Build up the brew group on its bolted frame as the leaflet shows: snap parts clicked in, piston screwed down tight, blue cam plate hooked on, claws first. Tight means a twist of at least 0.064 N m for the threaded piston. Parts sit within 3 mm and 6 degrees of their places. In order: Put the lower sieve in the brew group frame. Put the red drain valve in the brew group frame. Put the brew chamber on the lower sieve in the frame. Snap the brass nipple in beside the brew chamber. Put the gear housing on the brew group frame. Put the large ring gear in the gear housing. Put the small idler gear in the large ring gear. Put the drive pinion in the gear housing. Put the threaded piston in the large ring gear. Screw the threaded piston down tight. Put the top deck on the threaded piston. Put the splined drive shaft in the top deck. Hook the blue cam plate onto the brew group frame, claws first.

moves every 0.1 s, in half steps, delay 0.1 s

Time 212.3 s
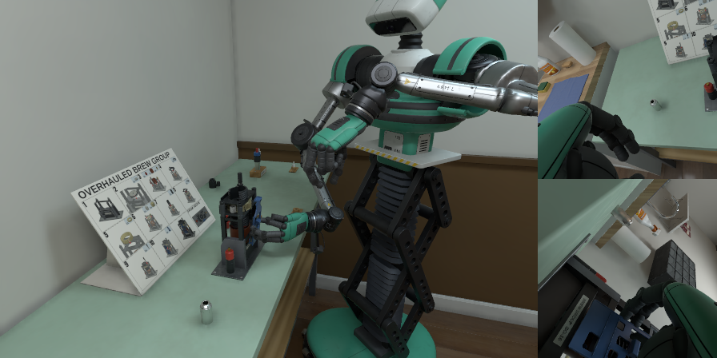C521 R492607454405490529471498404053t515513625i524580625m506581625r490543556l478542551e535565534 L531556408500600500595500530020t515470624i524436625m506436626r490459566l478461560e634519386

hold
R497498501
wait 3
R499500502
R497498503499500502500
R497492501
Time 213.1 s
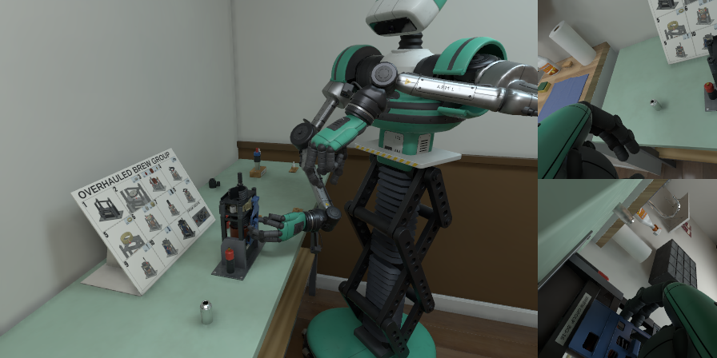C521 R490607455405490529471498404053t515513625i524580625m506581625r490543556l478542551e534564534 L531556408500600500595500530020t515470624i524436625m506436626r490459566l478461560e634519386

R499486502
R500484500
R499486502499502497500
R498490499498502493500
R497494501496500486500
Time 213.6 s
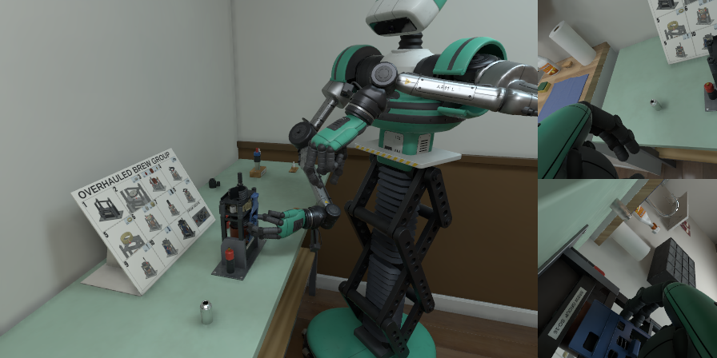C521 R490604455405489529471497404053t515513625i524580625m506581625r490543556l478542551e533564535 L531556408500600500595500530020t515470624i524436625m506436626r490459566l478461560e634519386

R496494501495500483500
R495496502496500486500
R497498501496500492500
R499502502
R502504501500500500500
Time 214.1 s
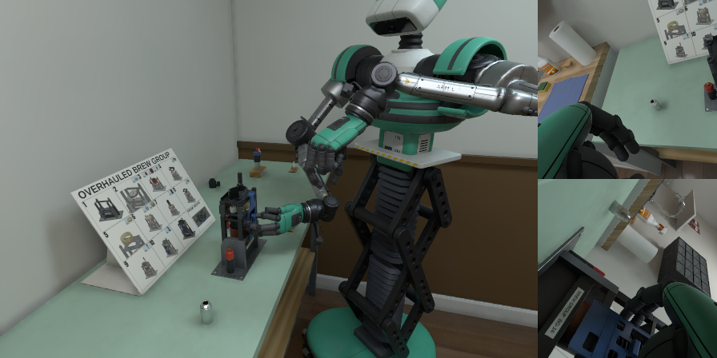C521 R489603455405501530470498405053t515513625i524580625m506581625r490543556l478542551e531563538 L531556408500600500595500530020t515470624i524436625m506436626r490459566l478461560e634519386

R503508499
hold
R500502500
hold
hold
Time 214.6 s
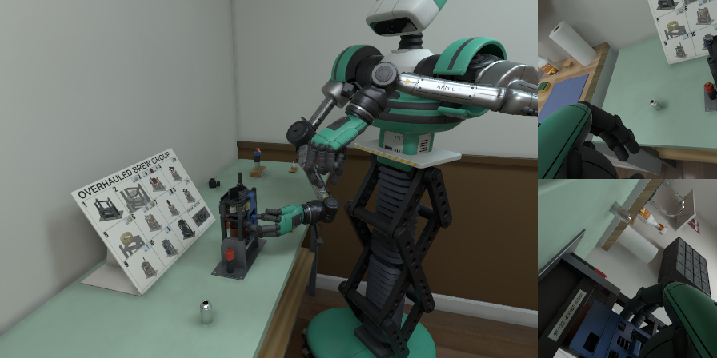C521 R489604455405501530470497405053t514512624i524580625m506581625r490543556l478542551e531563538 L531556408500600500595500530020t515470624i524436625m506436626r490459566l478461560e634519386

hold
Rt501509499i499495500m500496500
Rt501500500i500499500m500499500
Rt500499500i500501500m500501500
Rt500499500i500502500m500502500
Rt500499500i500503500m500503500
R500500500t500498500i500503500m500503500
Rt501496500i500504500m500504500r500498504l500499503
hold
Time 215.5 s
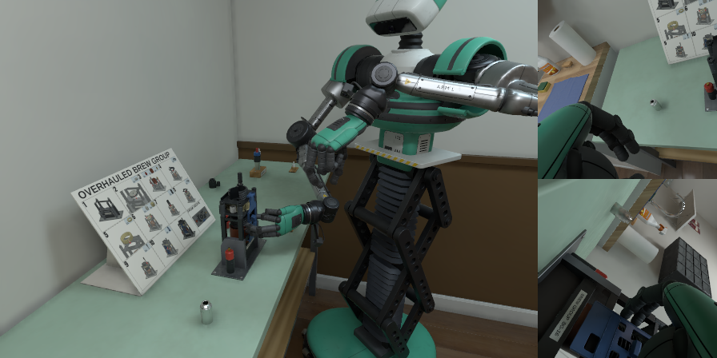C521 R489604455405501530470498405058t514510624i524583625m506583625r490543556l478542551e531563538 L531556408500600500595500530020t515470624i524436625m506436626r490459566l478461560e634519386

Rt501498500r500498507l501498506
Ri500501500
Rl500500503
Rr500500502l500500502
Rr500500502l500500502
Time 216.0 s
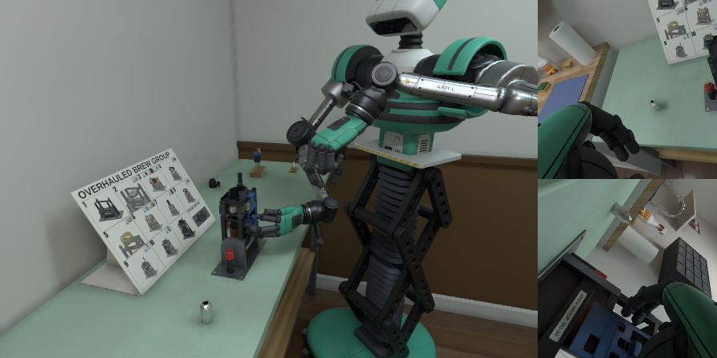C521 R489604455405501530470498405064t515507624i524586625m506587625r490541563l478540557e531563538 L531556408500600500595500530020t515470624i524436625m506436626r490459566l478461560e634519386

Rr500500502
Rt500498500r500500502
R504500499
R526500492
R552498484
R574494475t501500500e524508472
R586488471t500501500e528508467
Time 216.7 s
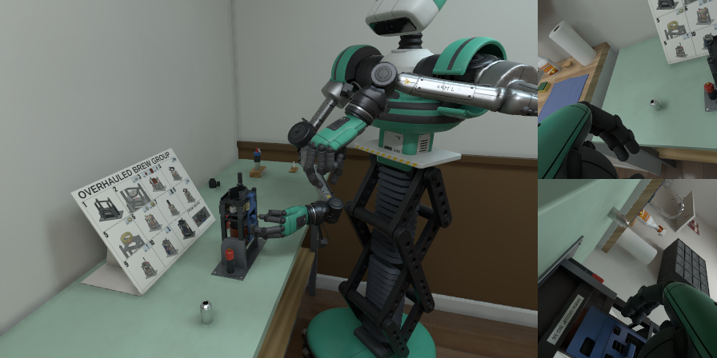C521 R494604454405501530470498405066t515506624i524586625m506587625r490541566l478540559e533564536 L531556408500600500595500530020t515470624i524436625m506436626r490459566l478461560e634519386

R596476468e531508464
R595470470
R562476479
R526490492
hold
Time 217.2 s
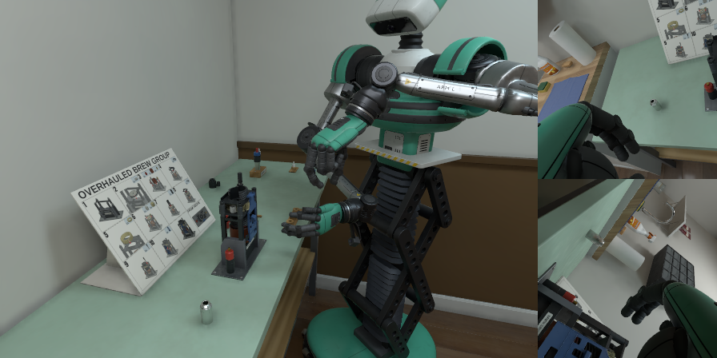C521 R514600447404501530470498405065t515507624i524587625m506587625r490541566l478540559e541566529 L531556408500600500595500530020t515470624i524436625m506436626r490459566l478461560e634519386

hold
hold
hold
hold
hold
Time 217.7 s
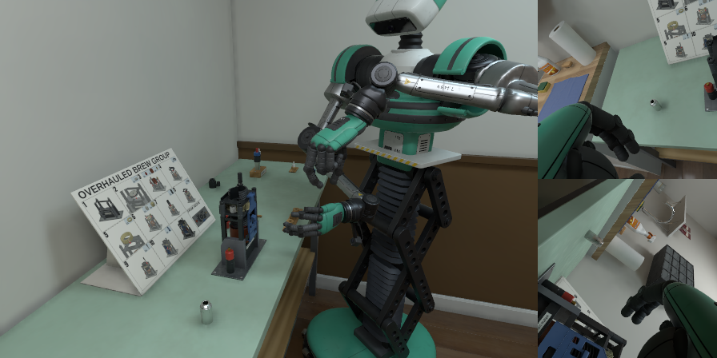C521 R515599447405501530470498405065t515507624i524587625m506587625r490541566l478540559e541566529 L531556408500600500595500530020t515470624i524436625m506436626r490459566l478461560e634519386

hold
hold
hold
hold
hold
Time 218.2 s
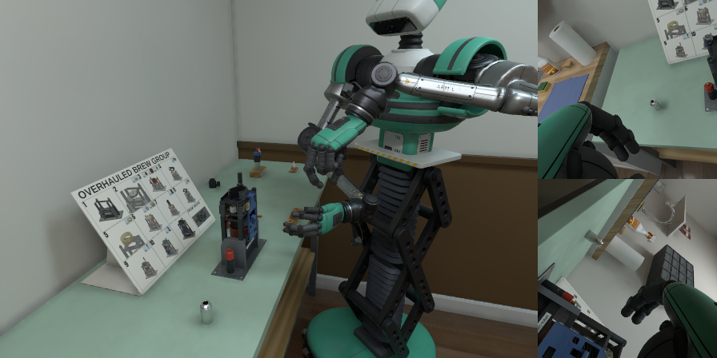C521 R515599447405501530470498405065t515507624i524587625m506587625r490541566l478540559e541566529 L531556408500600500595500530020t515470624i524436625m506436626r490459566l478461560e634519386

hold
hold
hold
hold
hold
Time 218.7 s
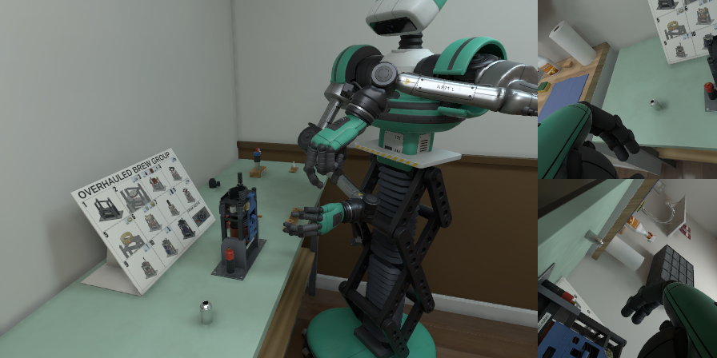C521 R515599447405501530470498405065t515507624i524587625m506587625r490541566l478540559e541566529 L531556408500600500595500530020t515470624i524436625m506436626r490459566l478461560e634519386

done
